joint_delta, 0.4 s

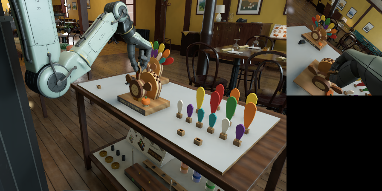R joints -54 -5 134 -6 -92 7, 330 333 203, 1 0 -100, 72 70 1, 2, tips 19 44 148, 31 66 150, 8 65 150, -14 51 67. Torso joints 659. Base. Camera 370 -538 420, -2 93 -38, 100 2 1

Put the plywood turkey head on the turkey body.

R504513485502501497498t502518494i498491496m499490495r500500500 B500500500
